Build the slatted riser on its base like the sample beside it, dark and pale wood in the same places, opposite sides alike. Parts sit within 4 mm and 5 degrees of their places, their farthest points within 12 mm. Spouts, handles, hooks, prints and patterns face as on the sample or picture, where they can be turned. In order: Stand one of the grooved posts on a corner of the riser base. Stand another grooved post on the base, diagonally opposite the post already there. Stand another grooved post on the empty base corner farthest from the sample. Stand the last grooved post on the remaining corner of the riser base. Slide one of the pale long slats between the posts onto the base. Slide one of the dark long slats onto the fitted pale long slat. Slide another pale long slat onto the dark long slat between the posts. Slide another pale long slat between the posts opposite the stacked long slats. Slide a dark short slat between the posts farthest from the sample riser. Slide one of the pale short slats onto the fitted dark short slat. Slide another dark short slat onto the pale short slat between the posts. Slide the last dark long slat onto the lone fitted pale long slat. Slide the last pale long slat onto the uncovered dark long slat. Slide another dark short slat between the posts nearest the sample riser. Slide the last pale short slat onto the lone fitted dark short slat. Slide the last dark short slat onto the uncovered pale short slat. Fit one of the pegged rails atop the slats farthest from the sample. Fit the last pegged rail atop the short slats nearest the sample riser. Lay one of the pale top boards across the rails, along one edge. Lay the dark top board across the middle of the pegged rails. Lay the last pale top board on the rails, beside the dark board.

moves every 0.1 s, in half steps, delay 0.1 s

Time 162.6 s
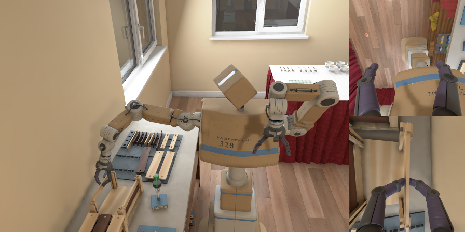C531 R381781548478595477404484525000t500491644i500508645e432695603 L595710514500600500401500515126t500575646i500426647e649645528

hold
hold
hold
R504486503
R504476503
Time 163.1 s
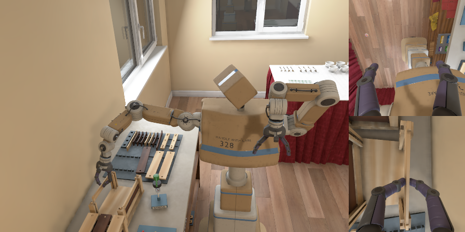C531 R381781548478595476404484525000t500491644i500508645e432696603 L595710514500600500401500515126t500575646i500426647e649645528

R504474503
R502480502
R502486500
hold
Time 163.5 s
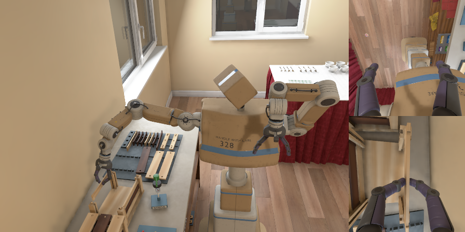C531 R381777548478595476404484525000t500491644i500508645e432694604 L595710514500600500401500515126t500575646i500426647e649645528

hold
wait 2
R504498503
R503502505
R503504505500500502500
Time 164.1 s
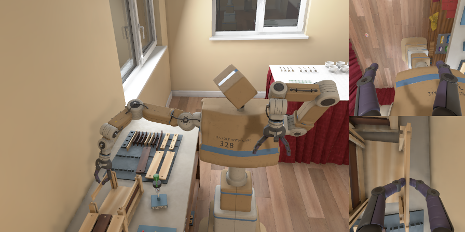C531 R381777548478595477404484525000t500491644i500508645e432694603 L595710514500600500401500515126t500575646i500426647e649645528

R502506502
R502508500
R502510502
R504508503
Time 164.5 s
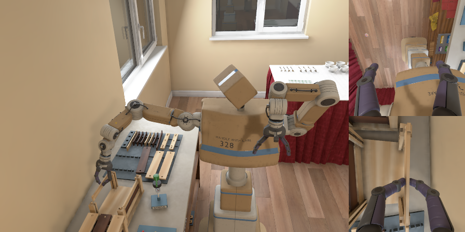C531 R381780548478595476405484525000t500491644i500508645e432695603 L595710514500600500401500515126t500575646i500426647e649645528

R504506503
R504502503
hold
hold
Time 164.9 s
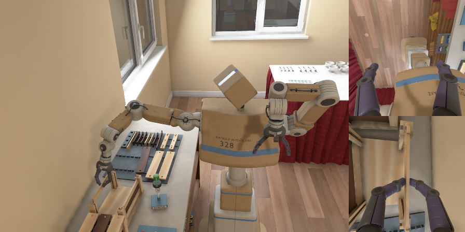C531 R381781548478595477405484525000t500491644i500508645e432695603 L595710514500600500401500515126t500575646i500426647e649645528

R502486502
R502476502
R504474503
R504480501
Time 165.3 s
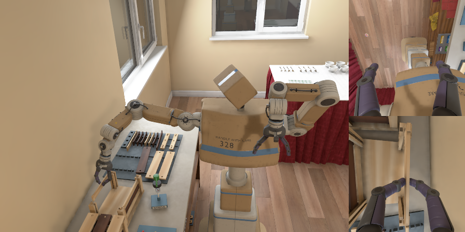C531 R381778549478595477405484525000t500491644i500508645e432694604 L595710514500600500401500515126t500575646i500426647e649645528

R502486500
hold
hold
R504496501
hold
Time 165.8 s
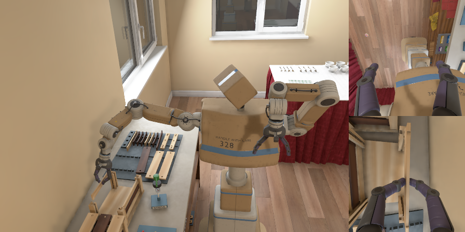C531 R381777548478595476405484525000t500491644i500508645e432694604 L595710514500600500401500515126t500575646i500426647e649645528

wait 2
R504500503
R504504503
R504506501
R504508501
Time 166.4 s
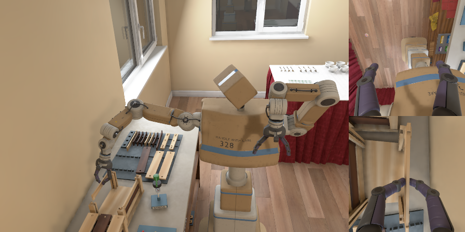C531 R381778548478595476405484525000t500491644i500508645e432694604 L595710514500600500401500515126t500575646i500426647e649645528

R502508502
R502508502
R502508502
R504506503
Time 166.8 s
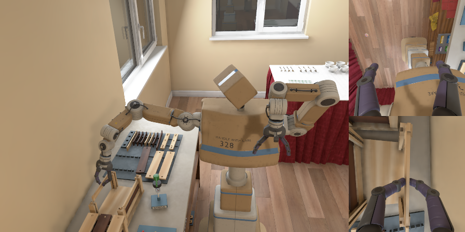C531 R381780548478595476404484525000t500491644i500508645e432695603 L595710514500600500401500515126t500575646i500426647e649645528

R504502503
hold
hold
hold
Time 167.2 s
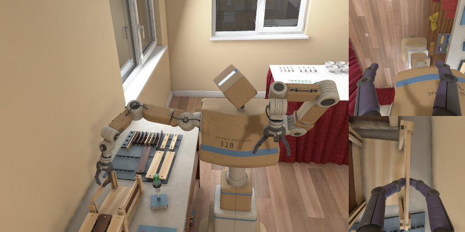C531 R381781548478595476405484525000t500491644i500508645e432695603 L595710514500600500401500515126t500575646i500426647e649645528

R502502500
R502506500
R502504500498500502500
hold
R504496503
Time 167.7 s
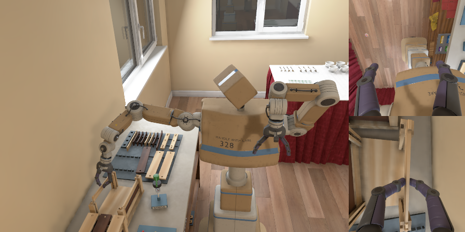C531 R381783548477594475405483525000t500491644i500508645e432696603 L595710514500600500401500515126t500575646i500426647e649645528

hold
R502494502
R502482502
R504470503
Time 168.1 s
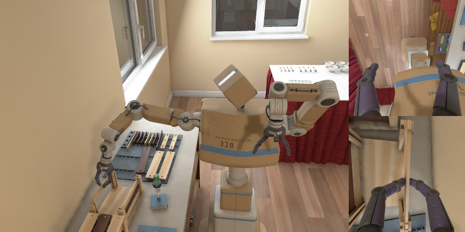C531 R381782548477594475405483525000t500491644i500508645e432695604 L595710514500600500401500515126t500575646i500426647e649645528

R504468501
R504474501
R502482502
R502488502
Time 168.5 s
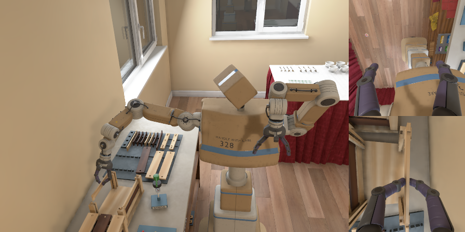C531 R381777548477594475405483525000t500491644i500508645e432694605 L595710514500600500401500515126t500575646i500426647e649645528

hold
hold
hold
R504498503
R504502503500500498500
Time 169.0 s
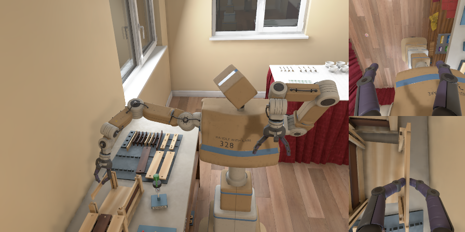C531 R381776548477594476405483525000t500491644i500508645e433694605 L595710514500600500401500515126t500575646i500426647e649645528

R504506503
R504508503
R504508503
R502508502
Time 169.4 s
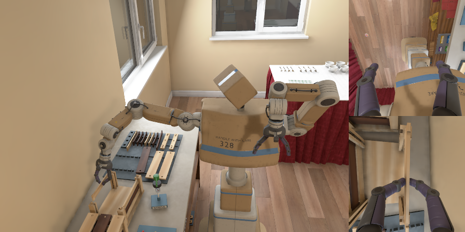C531 R381778548478595476404484525000t500491644i500508645e432694604 L595710514500600500401500515126t500575646i500426647e649645528

R502508502
R504508503
R504508503
hold
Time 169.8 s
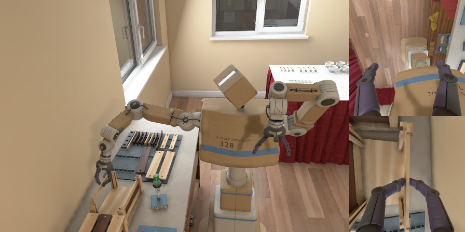C531 R381781548478594476404484525000t500491644i500508645e432695604 L595710514500600500401500515126t500575646i500426647e649645528

hold
hold
R504498501500502500500
R502500500
hold
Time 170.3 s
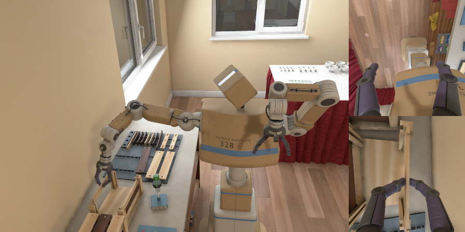C531 R381782548478595476405484526000t500491644i500508645e432696603 L595710514500600500401500515126t500575646i500426647e649645528

R502498500
R502496500500500502500
hold
hold
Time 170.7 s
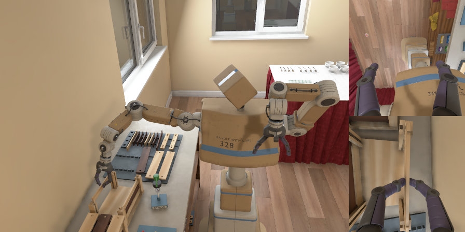C531 R381782548478595476405484526000t500491644i500508645e432696603 L595710514500600500401500515126t500575646i500426647e649645528

R502496500
R502498498
R502498498
hold
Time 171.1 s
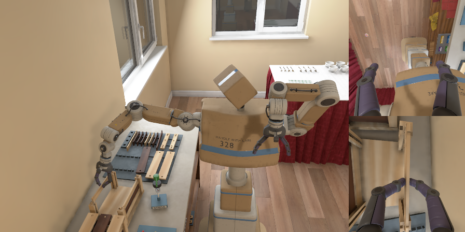C531 R381782548477594476405484526000t500491644i500508645e432696603 L595710514500600500401500515126t500575646i500426647e649645528

hold
R504520501
R504546503500498500500
R504570503
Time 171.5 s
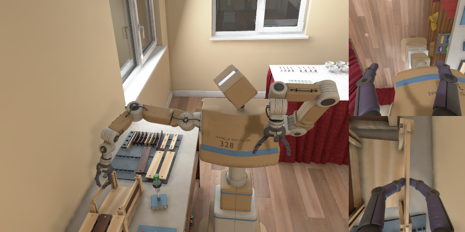C531 R381787548478595476405484525000t500491644i500508645e431698602 L595710514500600500401500515126t500575646i500426647e649645528

R503582505
R503576505498500500500
R505562505
R506542503
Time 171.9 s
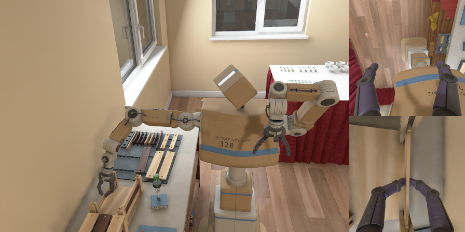C531 R381804548478595476404485525000t500491644i500508645e430704597 L595710514500600500401500515126t500575646i500426647e649645528

R504524503
R506514503
R505508505
hold
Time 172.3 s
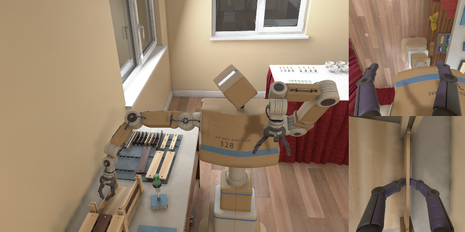C531 R381808548478594475405484525000t500492644i500508645e429707596 L595710514500600500401500515126t500575646i500426647e649645528

hold
hold
R504498503t500514493i500480490
R504496501t500501500i500499500
Rt500498500i500502500
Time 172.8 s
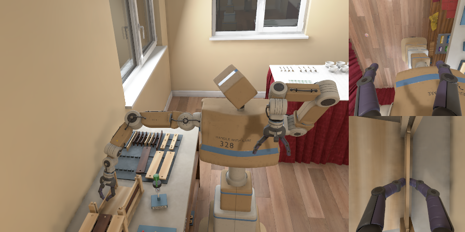C531 R381808548478594476404484525002t500491645i500509646e429707596 L595710514500600500401500515126t500575646i500426647e649645528

Rt500498500
R502496500
hold
Rt500498500i500502500
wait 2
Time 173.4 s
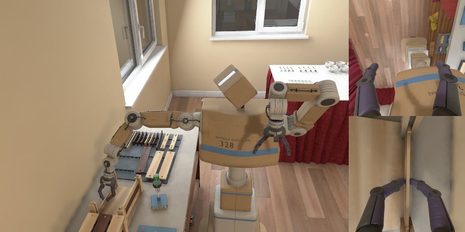C531 R381808548478594476404484525008t500488645i500512646e429707596 L595710514500600500401500515126t500575646i500426647e649645528

Rt500499500i500502500
Rt500498500i500502500
Rt500497501i500502501
Ri500502501
Rt500498501
hold
R502492502t500500501i500499500
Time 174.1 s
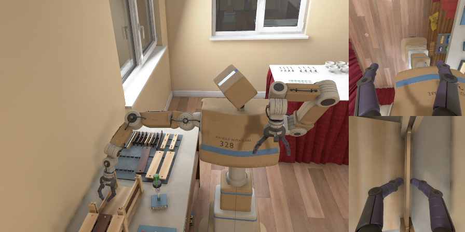C531 R381808548478594476404484525016t500484646i500516647e429707596 L595710514500600500401500515126t500575646i500426647e649645528

R504472503t500504499i500494498
R505450505t500501500i500499500
R507422516t500501500
R510404533e515452550
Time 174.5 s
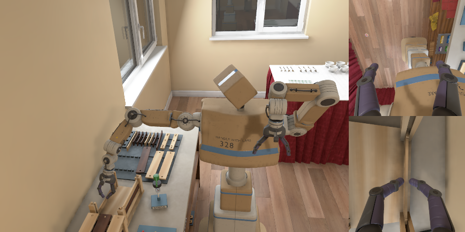C531 R382799549478594476405484525012t500485646i500513646e430701600 L595710514500600500401500515126t500575646i500426647e649645528

R519400561502498498500e525440562
R525404591505498497500
R531420612505498495500
R535438623505500495500
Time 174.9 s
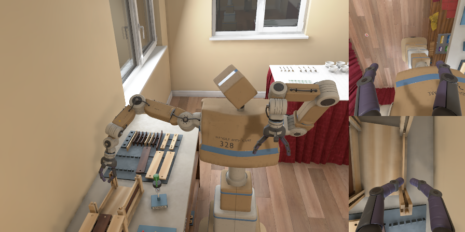C531 R386780566479595477404485524012t500485646i500514647e438687615 L595710514500600500401500515126t500575646i500426647e649645528

R536454629505500495500
R535466633505498495500
R537476636507498495500
R538484638507500495500
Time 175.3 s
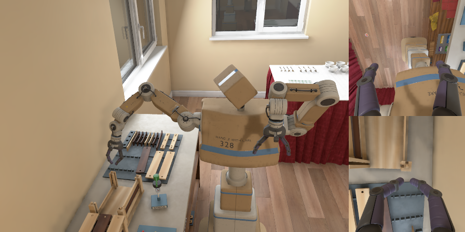C531 R392773590482596480404486523012t500485646i500514647e448679626 L595710514500600500401500515126t500575646i500426647e649645528

R539492634505500495500
R537498634507500495500
R535504631507498495500
R537510636507498495500
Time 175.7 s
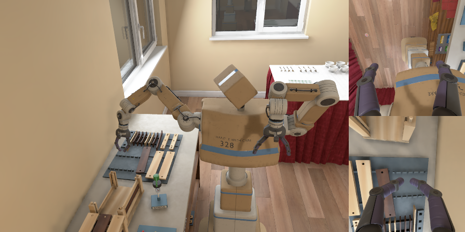C531 R401773622485598485403489522012t500485646i500514647e461675638 L595710515500600500401500515126t500575646i500426647e649645528

R537516634507500495500
R537522634507500495500
R536530629507500495500
R535538625507500495500
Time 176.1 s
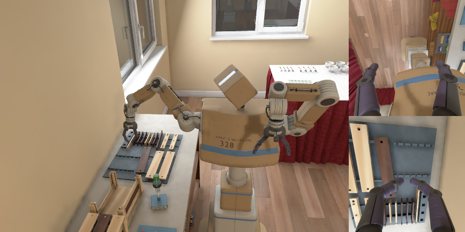C531 R408778651489599489403491521012t500485646i500514647e465679643 L595709515500600500401500515126t500575646i500426647e649645528

R532546616
R527552599505500497500
R522554574507500497500
R512546543
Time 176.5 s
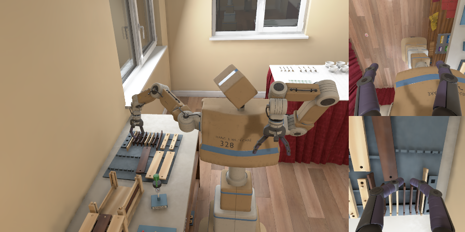C531 R414789672491599491402493520012t500485646i500514647e463692646 L595709515500600500401500515126t500575646i500426647e649645528

R506536522
R502524509
R502512502
hold
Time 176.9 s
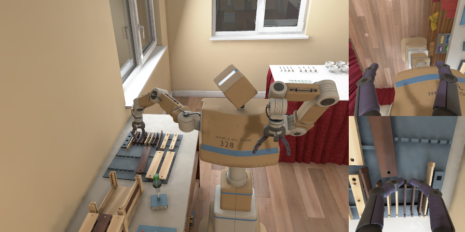C531 R415796675491599492402493520012t500485646i500514647e462698647 L595709515500600500401500515126t500575646i500426647e649645528

hold
hold
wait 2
R501498496
hold
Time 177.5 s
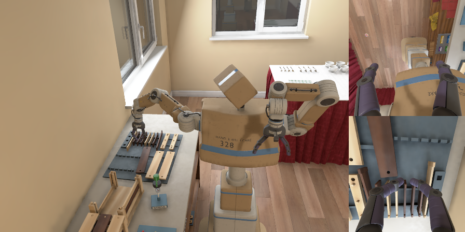C531 R415796675491599493402493520012t500485646i500514647e462698647 L595709515500600500401500515126t500575646i500426647e649645528

hold
R502496498
hold
B499500500
B490500500
B475500500
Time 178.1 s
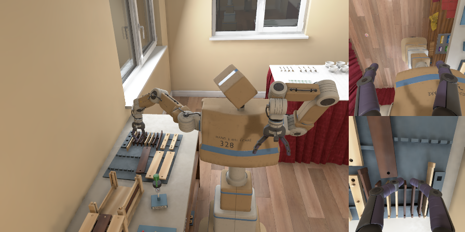C531 R415796675491599493402493520012t500485646i500514647e462697648 L595710515500600500401500515126t500575646i500426647e649645530

B461500501
B453500501
B453500500
B461499500
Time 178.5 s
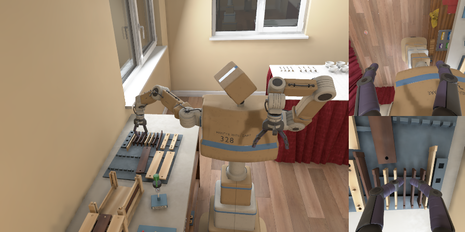C531 R417796693491599492402493520012t500485646i500514647e465698666 L598709533500600500401500515126t500575646i500426647e652645548

B475499500
hold
hold
hold
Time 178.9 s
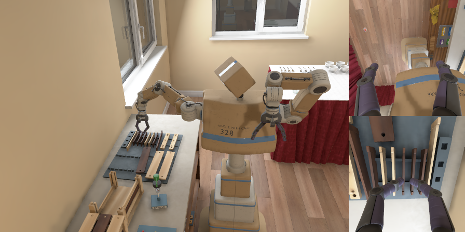C531 R418796701491599492402493520012t500485646i500514647e466697673 L599709541500600500401500515126t500575646i500426647e652645554

hold
hold
hold
hold
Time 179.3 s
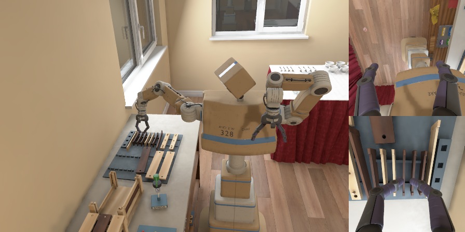C531 R418796701491599493402493520012t500485646i500514647e466698673 L599709541500600500401500515126t500575646i500426647e653645554

hold
R507500497
R512504500
R510508500
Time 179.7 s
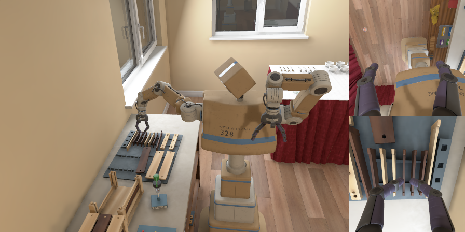C531 R419796701491599493402493520012t500485646i500514647e466698673 L599709541500600500401500515126t500575646i500426647e653645554

R504512499
R502510498
R502504500
hold
